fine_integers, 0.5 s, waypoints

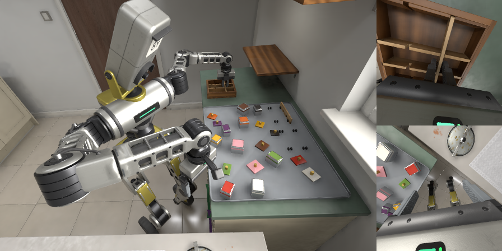R 401 -45 208, 0 0 -100, 0 -100 0, 110. L -3 695 34, 0 0 -100, 76 65 0, 16. Base. Camera 636 -287 753, -54 50 -67, 73 68 -8
40135,-4460,20762,31416,-2,0,11000,-278,69494,3446,13112,28539,-1,1623,0,0,0

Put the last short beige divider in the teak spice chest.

40135,-4475,20763,31419,4,7,11000,962,68052,8183,9140,30051,28,2220,-12,3,0
